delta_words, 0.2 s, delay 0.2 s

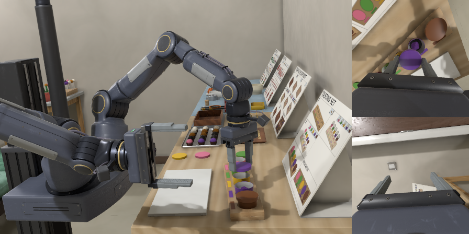R -8 260 762, 96 0 -28, 0 100 0, 110. L 156 414 1094, 0 100 0, -78 0 -62, 60. Base. Camera 520, -2 22 97, 100 9 0

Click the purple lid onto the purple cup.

R right 0 L right 1 up 1 near 29 tipaway 0 close 9 B500500500
